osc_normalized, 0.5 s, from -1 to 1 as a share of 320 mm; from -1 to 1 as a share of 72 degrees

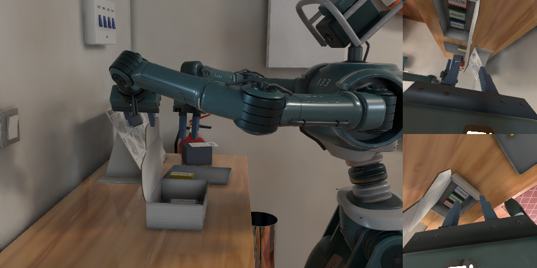R 488 -164 204, 4 17 -98, -62 -77 -16, 44. L 586 124 297, 0 -75 -66, 100 -3 2, 44. Base. Camera 387 1220 480, 4 -98 -19, -100 -5 1

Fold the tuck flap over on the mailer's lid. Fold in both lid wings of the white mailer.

[0.211, -0.116, 0.052, 0.188, 0.171, -0.491, 0.19, -0.015, -0.061, -0.053, 0.000, 0.000, 0.000, 0.20, 0.000, 0.000, 0.000]
